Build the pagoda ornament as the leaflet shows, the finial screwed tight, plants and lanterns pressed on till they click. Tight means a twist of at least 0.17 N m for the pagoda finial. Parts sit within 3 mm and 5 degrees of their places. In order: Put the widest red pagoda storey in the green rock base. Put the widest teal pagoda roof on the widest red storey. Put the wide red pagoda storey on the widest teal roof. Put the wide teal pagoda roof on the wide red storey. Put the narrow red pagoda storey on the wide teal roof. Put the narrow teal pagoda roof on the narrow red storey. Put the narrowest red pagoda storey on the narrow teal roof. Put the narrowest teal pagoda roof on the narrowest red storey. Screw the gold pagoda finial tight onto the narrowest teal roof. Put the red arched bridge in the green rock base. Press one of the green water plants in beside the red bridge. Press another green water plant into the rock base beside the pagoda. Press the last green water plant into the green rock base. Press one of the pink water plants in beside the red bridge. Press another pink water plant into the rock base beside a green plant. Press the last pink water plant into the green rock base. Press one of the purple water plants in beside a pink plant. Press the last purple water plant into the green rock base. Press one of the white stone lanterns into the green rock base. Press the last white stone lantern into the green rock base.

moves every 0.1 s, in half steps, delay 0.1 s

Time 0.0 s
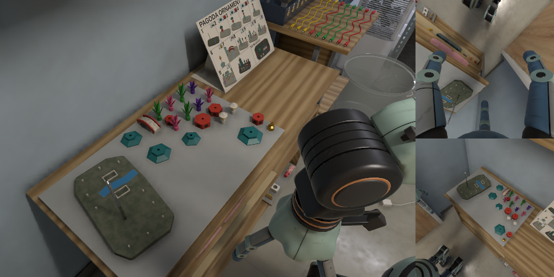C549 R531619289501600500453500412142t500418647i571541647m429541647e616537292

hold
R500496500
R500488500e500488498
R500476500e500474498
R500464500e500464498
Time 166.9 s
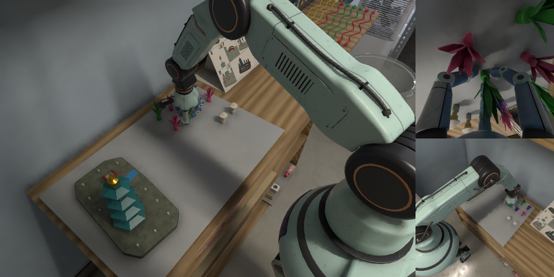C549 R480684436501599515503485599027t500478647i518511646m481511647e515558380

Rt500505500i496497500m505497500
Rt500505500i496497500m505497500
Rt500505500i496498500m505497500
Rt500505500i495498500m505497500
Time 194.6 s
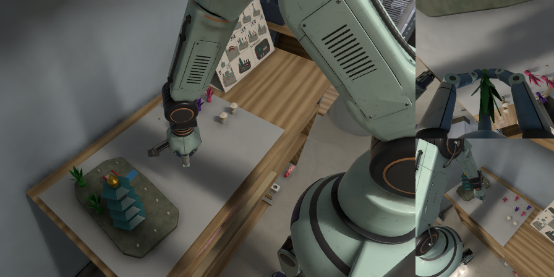C549 R482664371498598518487481597011t500487646i513507646m488507646e518523348

R480512373496492500500
R471512378496494500500
R463512379498494500500
R452512384498494500500
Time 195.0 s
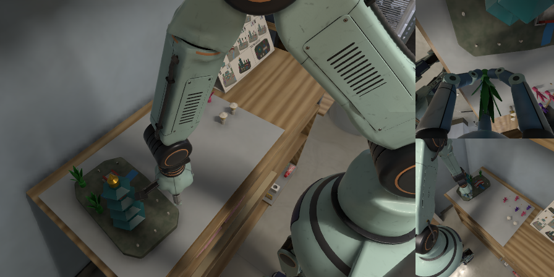C549 R477666343497598518481482597011t500487646i513507646m488506646e513524332

R440512389498494500500
R430512406498494500500
R425510427
R433512452498498502500
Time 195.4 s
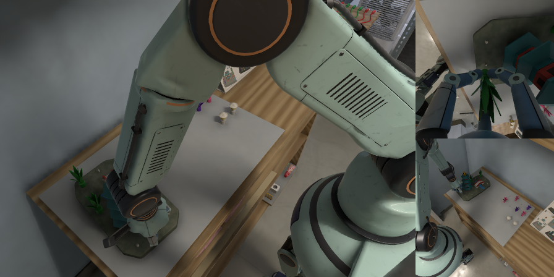C549 R463669321497598518477482596011t500487646i513507646m488506646e507529318

R448518476498498502500t500510495i487493493m514493492
R469520493t500511494i485492492m516492491
R488520499t500510495i487493493m514493492
R498518502t500508496i489494494m512495493
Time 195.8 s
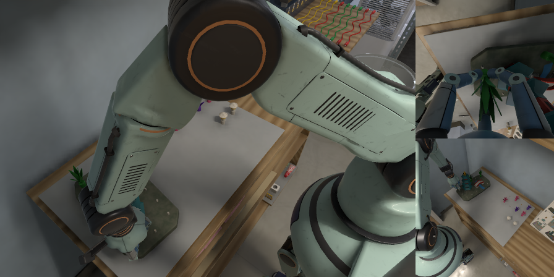C549 R453672316497599517477483596011t500487646i513507646m488506646e501537314

R500510502
R502504500
R502502500m512494494
hold
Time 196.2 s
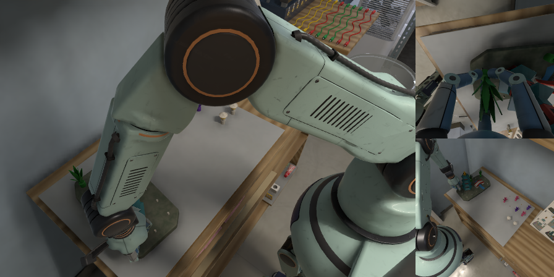C549 R454675316496599516476483596012t500487646i513507646m488507646e500538314

hold
hold
R500502500496500498500
R502506500489500493500
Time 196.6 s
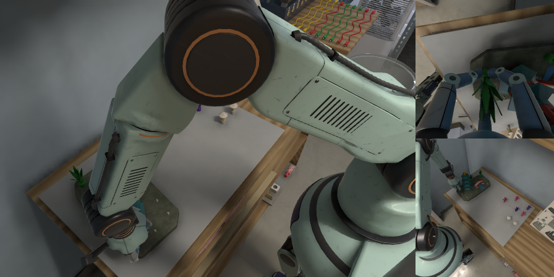C549 R454675316497599516476484596012t500487646i513507646m488507647e500538314

R502510500489500493500
R500510500
R500510500498500500500
R500512500
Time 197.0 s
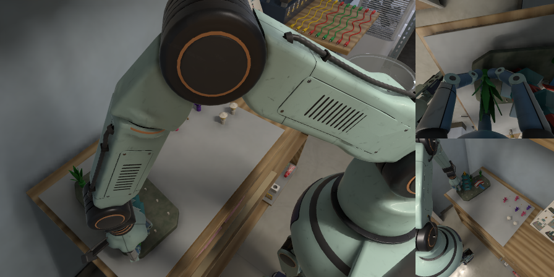C549 R454677316500599510476490597012t500487646i513507646m488507647e499541316

R500512500
R500510500
R500508500i488494494m513494493
R500500500t500510495i486493492m515493491
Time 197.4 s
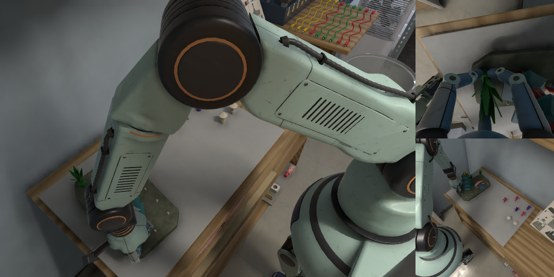C549 R454678316500600510476490597012t500487646i513507646m488507647e498542316

Rt500511494i485492491m516492490
hold
Rt500511495m516492491
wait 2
Rt500510495i485492492
Rt500505498i493496497m508496497
Rt500499500i501500500m499500500
Rt500498500i502501500m498501500
Rt500496500i503502500m497502500
Rt500488500i510506500m490506500
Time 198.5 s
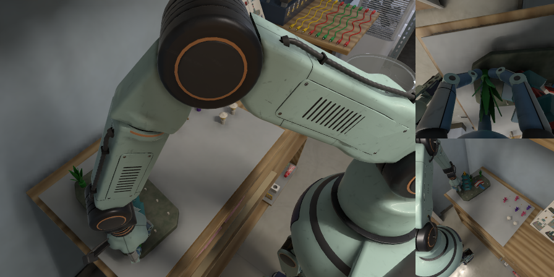C549 R454678316500600510476490597015t500485646i514508646m487508647e498541316

Rt500488500i510506500m490506500
Rt500492500i506504500m493504500
Ri502501500
hold
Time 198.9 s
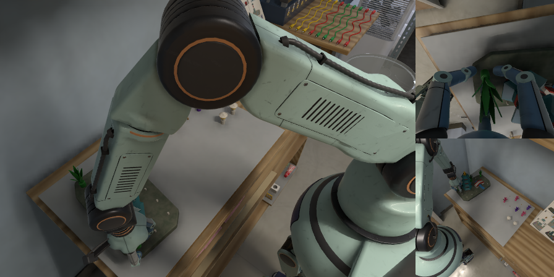C549 R454678316500599510476490597037t500474646i523514646m478513647e498542316

hold
R500482500
R500456500
R500432500
R500420500
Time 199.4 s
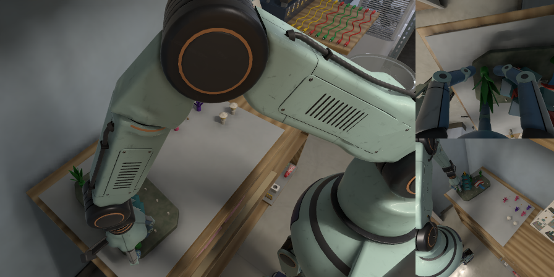C549 R454674316500599510476490597038t500473646i523514646m477514647e500538316

R502428500
R510448503
R527464511
R550480524t500499500i501501500m498501500
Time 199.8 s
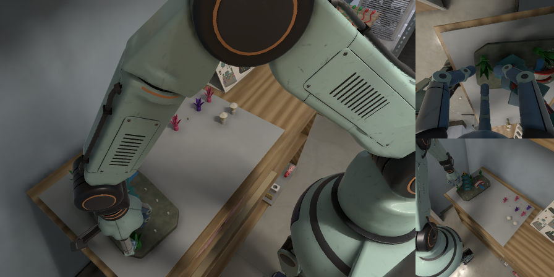C549 R455659316500600510476490597038t500473646i523514646m477514647e508528317

R574490538498500500500t500498500i502501500
R593492552
R603492568498500500500
R598496575498500498500
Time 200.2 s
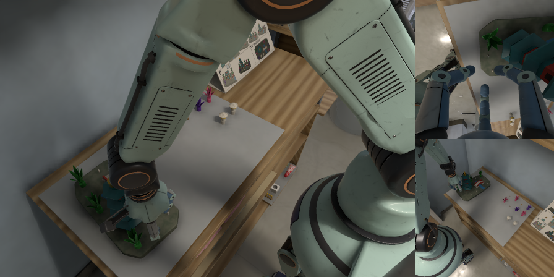C549 R473655326499600509476491597042t500471646i525514646m475515647e519517324

R592498582498500498500
R587500592498500498500
R575500603498500498500
R560502611498500500500
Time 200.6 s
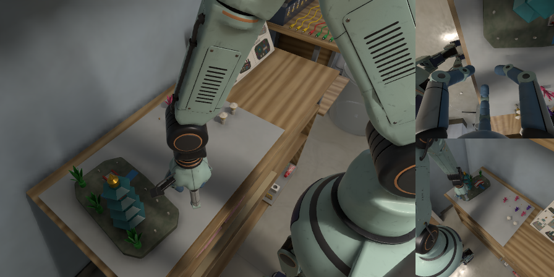C549 R493655345500600506476494597042t500471646i525515646m475515647e528512336

R543504619498500500500
R525506625498500498500
R502506627498500498500
R482508625498500498500
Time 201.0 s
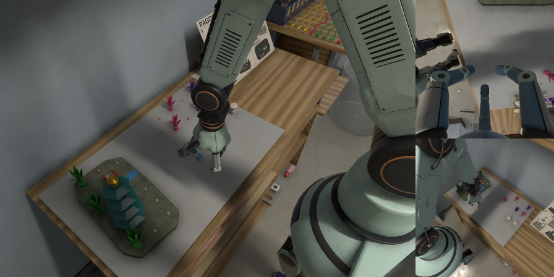C549 R501656367500600504476496597042t500471646i525515646m475515647e532513348

R466510623
R451512619500500500500
R440512610498500500500
R428514607
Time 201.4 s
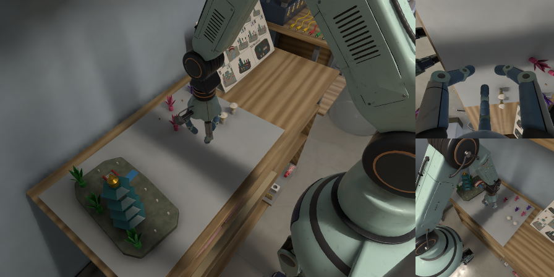C549 R493658397500600501476499597042t500471646i525515646m475515647e528525365

R421514596500500500500
R420516586500500502500
R426518570500500502500
R440520550
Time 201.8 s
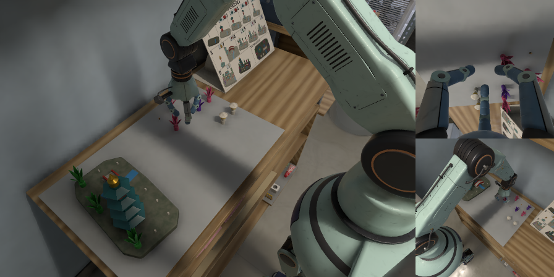C549 R479661416501600499476501597042t500471646i525515646m475515647e523537373

R461520530
R483520512
R494514503
R498508500
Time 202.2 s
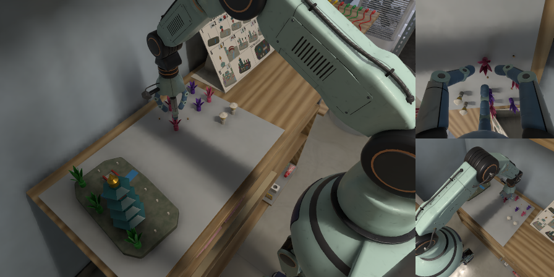C549 R470665423501600499476501597042t500471646i525515646m475515647e518548377

hold
hold
hold
R502512500
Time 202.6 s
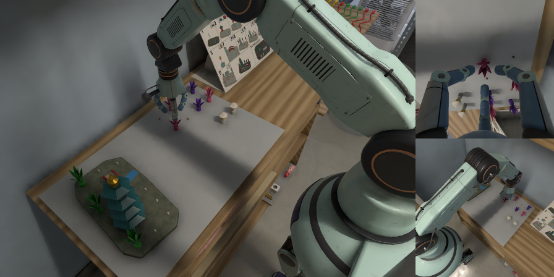C549 R470666423500600500476500597042t500471646i525515646m475515647e518548377

R504524498
R502536498
R500546500
R500552500
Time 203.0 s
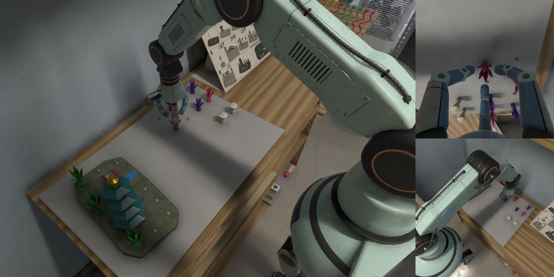C549 R470672423500600500476500597042t500471646i525515646m475515647e517551378

R500552500t500505500i496498500m505497500
R500542500
R500532500t500505500i496498500m505497499
R500520500t500501500i499499500m501499499
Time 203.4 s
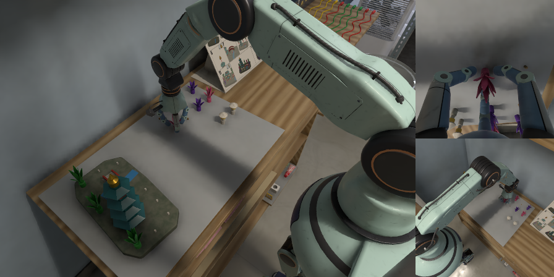C549 R470683423500600499476501597034t500475646i522513646m479512647e515559380

R500510500t500504499i495497498m506497498
Rt500502500i498499500m501499500
Rt500504498i495497498m505497498
Rt500503501i498499501m502499501
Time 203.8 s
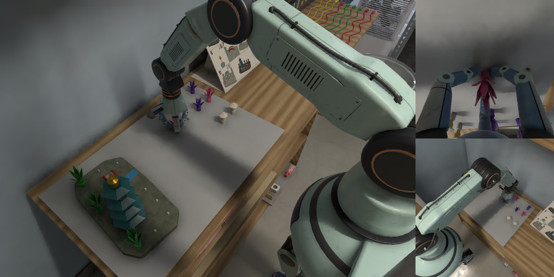C549 R470685423500600500476500597026t500479646i519511646m483510646e515561381

Rt500503501i498499501m502499501
Rt500502501i498499501m502499501
Rt500505500i497498500m503498500
Rt500505500i496498500m504498500
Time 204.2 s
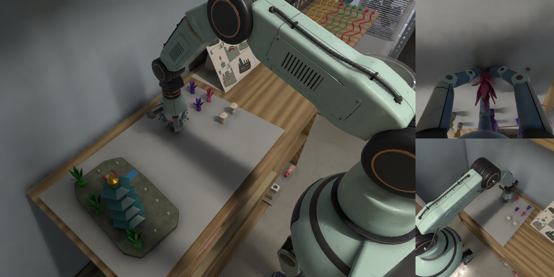C549 R470685423500600500476500597020t500482647i516509646m485509646e515561381

Rt500505500i496498500m504498500
Rt500500499i496498500m499500500
R500502500t500503498i497498498m504498498
Rt500508496i491495495m510494494
Rt500510496i490494494m513493493
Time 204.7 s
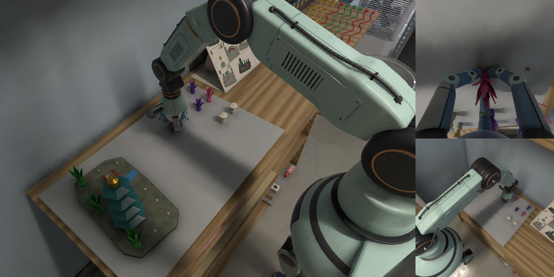C549 R470685423500600500476500597015t500485646i513508647m486508647e515561381

Rm512493494
Rm511493494
R500500500i490494494
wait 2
R500478500
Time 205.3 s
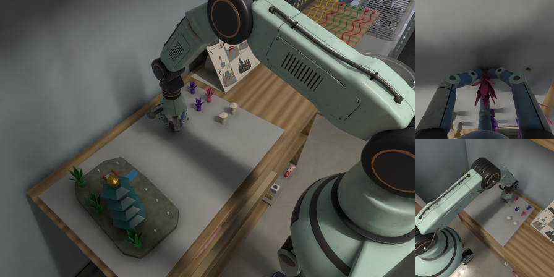C549 R470685423500600500476500597013t500486646i513507646m488507646e515561381

R496456498500498500500
R484450484500494500500
R467458468500490500500
R446466446500482500500
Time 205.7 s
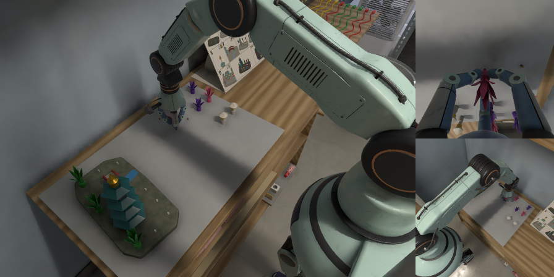C549 R469677422500600500474500596013t500486646i513507646m487507646e515555378

R425470427498472500500
R415478416498466500500
R411484412500464500500
R409490410500462500500
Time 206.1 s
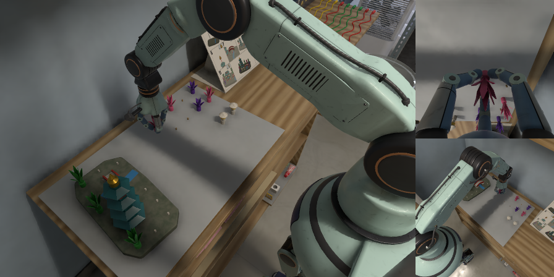C549 R454671407500600499456501590013t500486646i513507646m487507646e509553369

R411496412500464500500
R420502423500470500500i489494494m512493493
R429508430500476500500i490495495m511493494
R451516452500486502500t500509496i489494495m512493494
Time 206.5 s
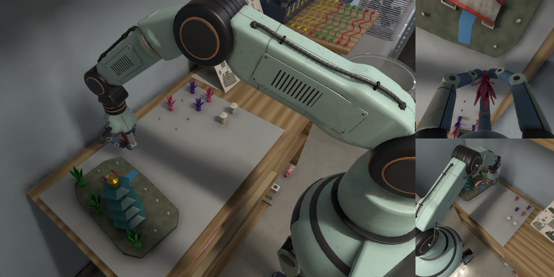C549 R434670388501600500434501575013t500486646i513507646m487507646e500559358

R469522470498492502500i490495495m511493494
R487524489i489494494m512493493
R496522496i490494495m511493494
R500514500
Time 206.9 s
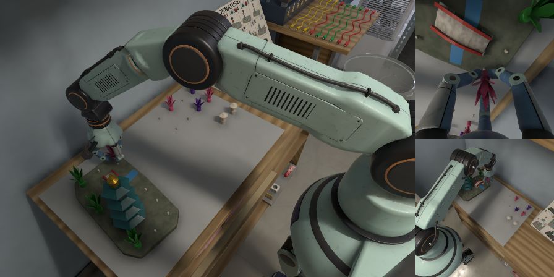C549 R427674381501600499428501570013t500486646i513508646m487507646e496566354

hold
R502502500
hold
hold
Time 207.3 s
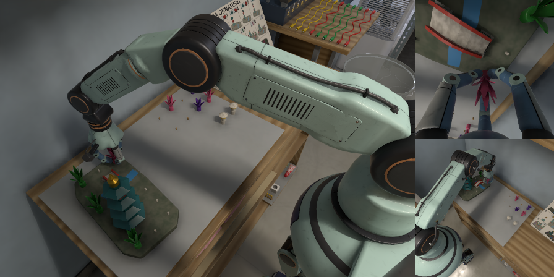C549 R427676381500600499428501570013t500486646i513507646m487507646e495567354

hold
R500504500500498498500
R502508502499498494500
R502510502499500494500
R500510500
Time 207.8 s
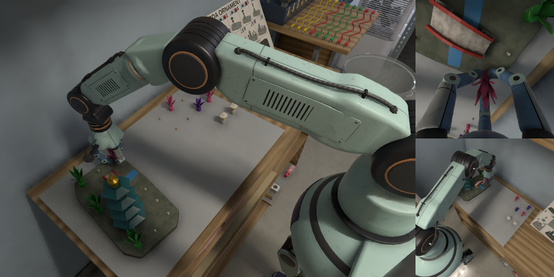C549 R427677381503600499428503569013t500486646i513507646m487507646e495570354

R500510500500500498500
R500510500
R500510500
R500510500
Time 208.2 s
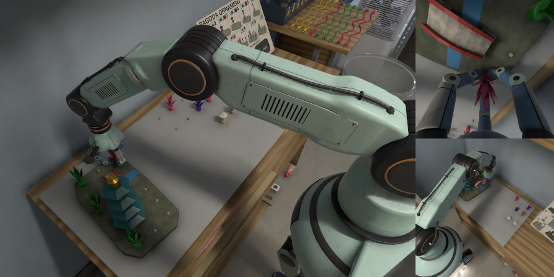C549 R427679381504600499428504569013t500486646i513507646m487507646e494573354

R500510500i489494494m512493494
R500510500t500511495i487493493m513492492
R500500500t500512494i486492492m515492491
hold
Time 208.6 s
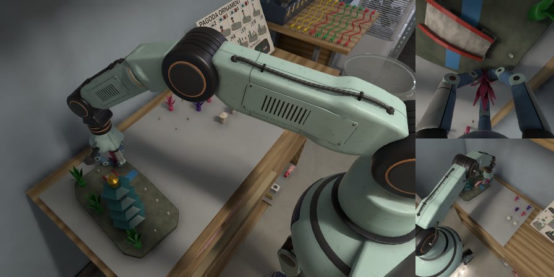C549 R427679381504600499428504569012t500486646i513507646m487507646e494573354

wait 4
Rt500506497i493496496m508496496
Rt500501500i499500500m501500500
Rt500498500i502501500m498501500
Rt500496500i503502500m497502500
Rt500489500i509505500m491505500
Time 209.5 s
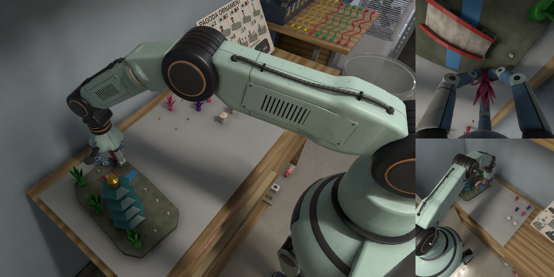C549 R427679381504600499428504569015t500485647i514508646m486508646e494573354

Rt500488500i511506500m490506500
Rt500492500i507504500m493504500
hold
hold
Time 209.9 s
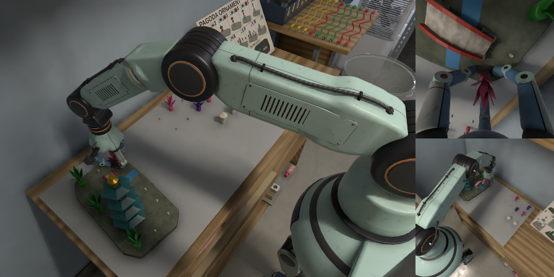C549 R427679381504600499428504569037t500473647i523513646m478513646e494573354

hold
R500486500
R500460500
R500438500
R502428500
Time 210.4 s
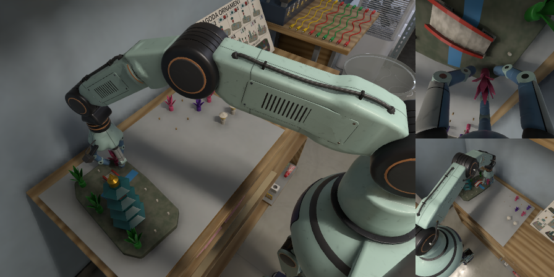C549 R427675381504600499428504569038t500473647i524513646m477513646e495570354

R504438502
R509456509500502500500i500500501
R523472527500504500500
R541482547502506500500
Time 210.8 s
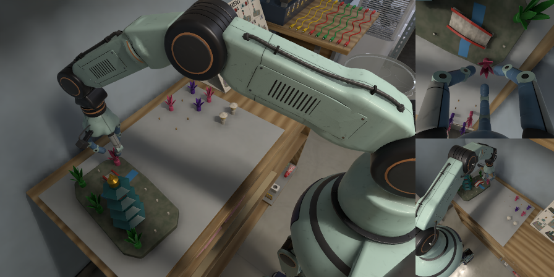C549 R428662382504600499428503570039t500472647i524514646m477513646e497560354

R559488565502510500500t500499500i501501500m498501500
R572490580502514500500
R579494589504516502500
R583496590504518502500t500499500
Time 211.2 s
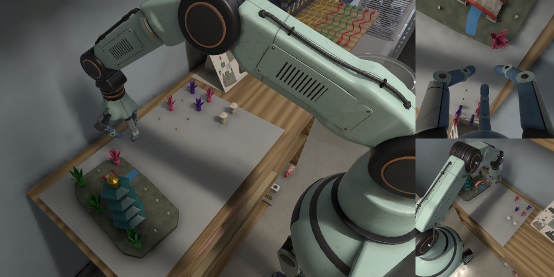C549 R440659396503600500434502575041t500472647i525514647m476514646e504552361

R585498590504520500500
R583500592504522500500
R583500592504522502500
R585500592504522502500
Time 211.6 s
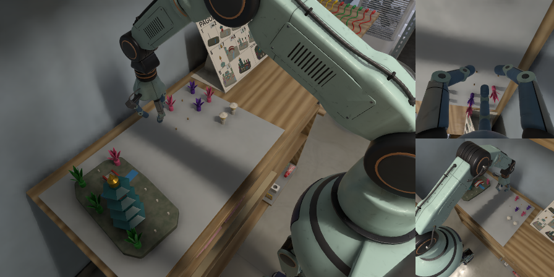C549 R459659416501600502446499584042t500471647i525515647m475514646e514546370

R583504592506522503500
R583506592506522503500
R583506590504520502500
R585508592504520502500
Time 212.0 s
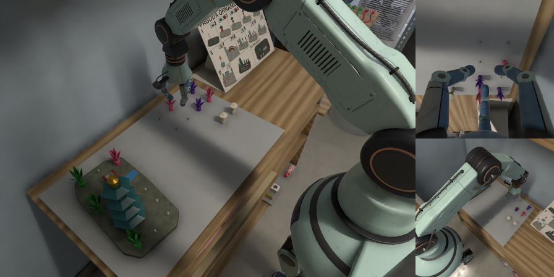C549 R477659436499600505461495592042t500471647i525515647m475514646e524545380

R579512587504516502500
R572514578504514502500
R558516563502510500500
R539516545502506500500
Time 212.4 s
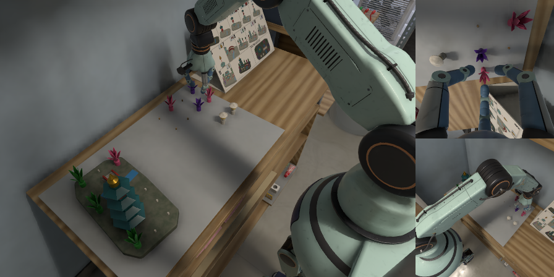C549 R495662455498600507473492596042t500471647i525515647m475514646e533549390

R521516524
R509516509
R502512500
R500508500
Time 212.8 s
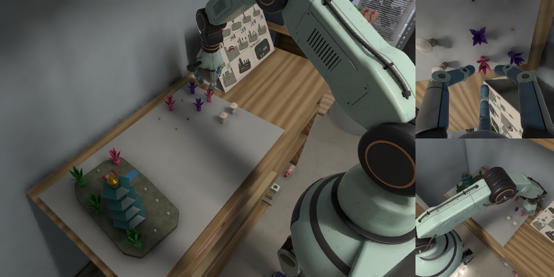C549 R500665461498600508476492597042t500471647i525515647m475514646e536553394

hold
hold
hold
R498510500
